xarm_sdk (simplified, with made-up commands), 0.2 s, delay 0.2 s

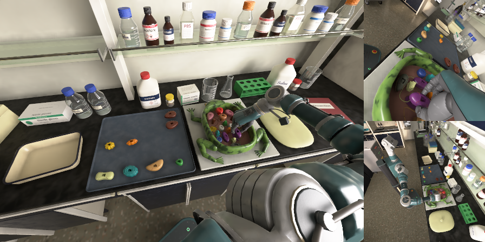R 260 -511 59, 1 0 -100, 53 85 1, 13, tips 15 28 124, 15 66 126, 7 44 66, -10 41 58, -21 41 53. Base. Head -38 49. Camera 111 -54 602, 51 -40 -76, -61 -79 0
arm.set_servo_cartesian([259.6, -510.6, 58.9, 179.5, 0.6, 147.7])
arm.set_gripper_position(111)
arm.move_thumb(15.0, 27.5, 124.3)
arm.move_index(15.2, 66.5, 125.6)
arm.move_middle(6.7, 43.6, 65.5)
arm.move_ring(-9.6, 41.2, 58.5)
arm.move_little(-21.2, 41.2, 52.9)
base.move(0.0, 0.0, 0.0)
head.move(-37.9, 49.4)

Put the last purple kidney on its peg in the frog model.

arm.set_servo_cartesian([259.5, -511.1, 54.7, 179.4, 0.6, 144.1])
arm.set_gripper_position(0)
arm.move_thumb(15.2, 33.5, 123.2)
arm.move_index(16.0, 61.1, 124.5)
arm.move_middle(6.6, 43.6, 65.4)
arm.move_ring(-9.6, 41.3, 58.4)
arm.move_little(-20.6, 40.8, 53.5)
base.move(0.0, -0.1, 0.0)
head.move(-37.8, 49.4)
